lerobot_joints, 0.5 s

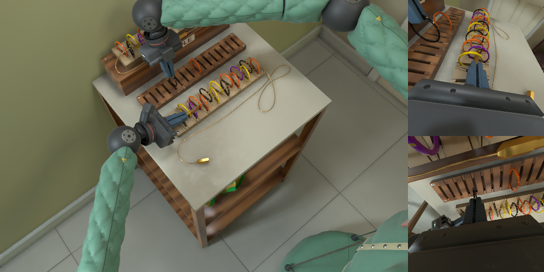R joints 97 10 -95 63 110 -97 57, 893 90 90, -25 2 -97, -5 -100 -1, 3. L joints 79 55 -86 101 -37 49 -73, 777 144 36, -4 -91 -42, -100 5 -1, 2. Torso joints 482. Camera 337 423 1017, 32 -26 -91, -67 -74 -2
{"right_j1.pos": 97.2, "right_j2.pos": 9.6, "right_j3.pos": -94.5, "right_j4.pos": 63.2, "right_j5.pos": 109.8, "right_j6.pos": -97.5, "right_j7.pos": 57.0, "right_grip.pos": 3, "left_j1.pos": 79.0, "left_j2.pos": 55.0, "left_j3.pos": -85.9, "left_j4.pos": 101.3, "left_j5.pos": -37.5, "left_j6.pos": 49.2, "left_j7.pos": -72.9, "left_grip.pos": 2, "t1.pos": 481.7}

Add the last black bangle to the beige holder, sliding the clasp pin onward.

{"right_j1.pos": 102.1, "right_j2.pos": 13.0, "right_j3.pos": -95.9, "right_j4.pos": 80.3, "right_j5.pos": 103.9, "right_j6.pos": -89.7, "right_j7.pos": 74.3, "right_grip.pos": 0, "left_j1.pos": 79.0, "left_j2.pos": 55.3, "left_j3.pos": -85.8, "left_j4.pos": 101.1, "left_j5.pos": -37.6, "left_j6.pos": 50.0, "left_j7.pos": -73.1, "left_grip.pos": 16, "t1.pos": 482.1}
